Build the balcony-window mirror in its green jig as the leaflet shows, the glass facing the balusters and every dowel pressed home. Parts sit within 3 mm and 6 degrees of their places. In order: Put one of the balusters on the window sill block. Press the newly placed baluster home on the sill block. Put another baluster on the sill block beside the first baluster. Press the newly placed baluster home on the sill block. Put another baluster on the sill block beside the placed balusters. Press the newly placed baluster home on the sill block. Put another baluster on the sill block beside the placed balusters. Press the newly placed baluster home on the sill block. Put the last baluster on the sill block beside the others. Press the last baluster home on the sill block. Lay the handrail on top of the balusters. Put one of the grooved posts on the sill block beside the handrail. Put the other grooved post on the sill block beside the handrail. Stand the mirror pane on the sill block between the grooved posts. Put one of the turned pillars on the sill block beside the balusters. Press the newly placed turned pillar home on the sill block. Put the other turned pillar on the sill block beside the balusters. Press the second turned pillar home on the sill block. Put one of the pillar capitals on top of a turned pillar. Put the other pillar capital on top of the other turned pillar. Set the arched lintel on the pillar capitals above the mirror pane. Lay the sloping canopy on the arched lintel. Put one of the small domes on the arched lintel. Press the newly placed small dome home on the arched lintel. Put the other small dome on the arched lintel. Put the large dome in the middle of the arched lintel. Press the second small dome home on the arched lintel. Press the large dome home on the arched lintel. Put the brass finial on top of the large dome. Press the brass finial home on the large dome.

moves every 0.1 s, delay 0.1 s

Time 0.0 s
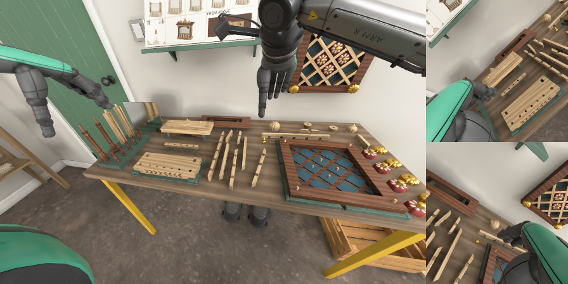C538 R531543342500600500538500593096t515488623i521606624m504606625r487607622l472604602e581524265 L428529317500600501462501407096t515512623i521394624m504394625r487393622l472396602e373540255 E522526

hold
E490506
E465519
E436535
E419545
E424542
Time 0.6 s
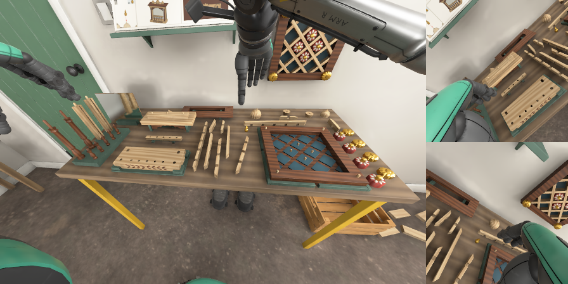C544 R514541347500600500523500597096t515488623i521606624m504606625r487607622l472604602e575522278 L415527306500600501477501403096t515512623i521394624m504394625r487393622l472396602e370538236 E513531

E449528
hold
hold
hold
hold
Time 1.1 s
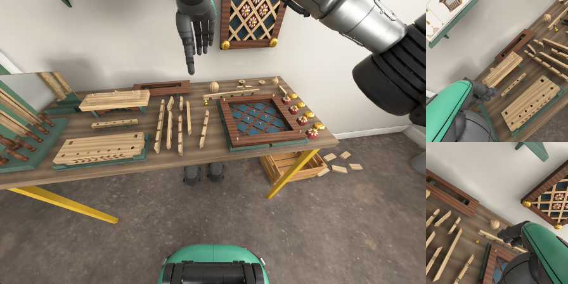C551 R487539349500600500502500600096t515488623i521606624m504606625r487607622l472604602e562519295 L400525288499600501499501400096t515512623i521394624m504394625r487393622l472396602e371536209 E500538

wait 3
Li499500500m500508500r500502501
Li497500500m500530494r500525500l501510505
Li495500500m501553474r501555484l504540505
Li495500500m502550454r502559458l507562483
Lm502529458r502537446l506551456
Lr501512463l503523457
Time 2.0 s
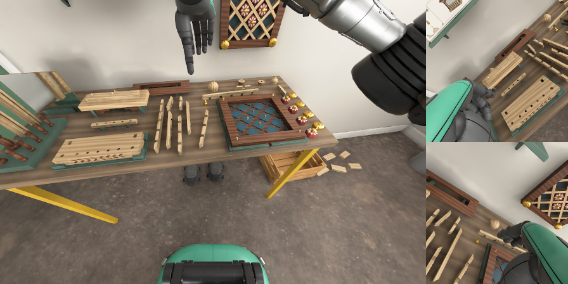C551 R487539349500600500501500600096t515488623i521606624m504606625r487607622l472604602e562519295 L400525288499600501499501400075t515512623i516395624m505448599r488449604l476439606e371536209 E500538

Ll500502477
Lm500500498r500499497l500499494
Ll501500498
Ll501500498
Rr500499500
Ri501500500m501500500r500482501l500495503 Ll500500498
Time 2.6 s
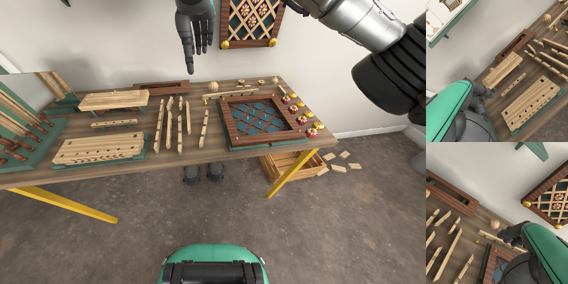C551 R487539349500600500501500600096t515488623i521606624m504606625r487607622l472604602e562519295 L400525288499600501499501400072t515512623i515395624m506456575r490460567l479462562e371536209 E500538

Ri502500500r501452490l503467506
Ri502500500m502500500r502438461l507440489
Rr502458450l507444460 Ll500499499
Rr501484463l502472455
Rr501498481l501495473
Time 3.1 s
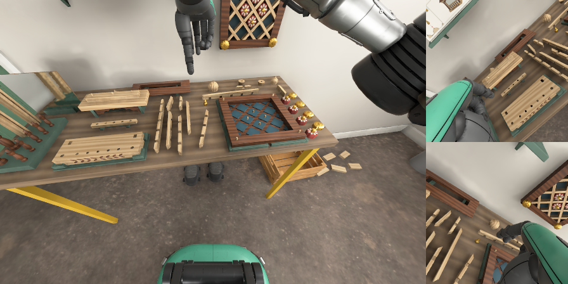C551 R487539349500600500501500600096t515488623i523605624m506606625r489541578l478538579e562519295 L400525288499600501499501400072t515512623i515395624m506456575r490459567l478461560e371536209 E500538

Rl501500492
Rr500500495l501500498
Rr500500498l501500498
hold
Rl500500498
R501500500t500502500i500495501m500498500l500501498 Lt500498501i500506502
R509501499500499502500t500507501i500490501m500493500 Lt500493502i500513502
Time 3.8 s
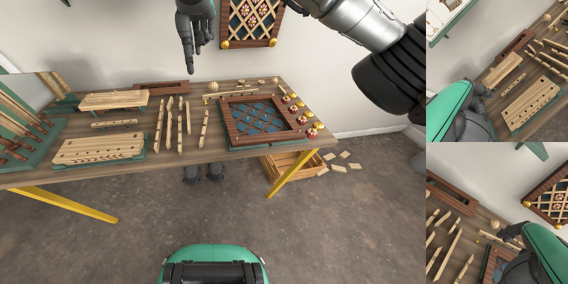C551 R487539349500600500501500600096t515488623i523606624m506606625r490540566l479538561e562519295 L400525288499600501499501400072t515512623i515395624m506456575r490459567l478461560e371536209 E500538

R519504498499497505500t500512501i501486501m500488500 Lt500488501i500516501
R533507498498495509500t500514501i501488500m500488500 Lt500487501i500511500
R544510497498494511500t500511500i500489500m500488500 Li500509500
R551510497498493512500t500510500i500489500m500488500 Li500512500
R552511496497492513500t500511500i500488500m500488500 Li500511500
